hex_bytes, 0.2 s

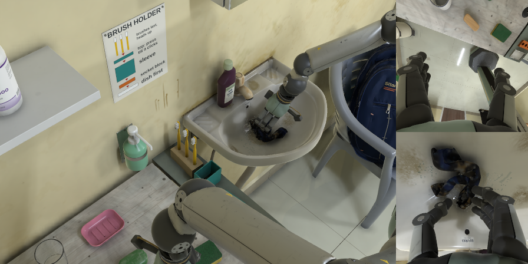R 272 1224 1140, -27 95 17, -54 0 -84, 38, tips 0 -29 145, 23 28 147, 0 27 147, -23 27 146. L -30 921 383, 0 100 0, 53 0 85, 126, tips 0 76 145, 23 -74 147, 0 -74 147, -23 -74 147. Base. Camera 1259, 1 75 66, 100 -1 0

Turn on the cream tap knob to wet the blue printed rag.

800800800800800800B1E800800800800800800800800800800800800800800800800800800000800800800800800800800800800800800800800800800
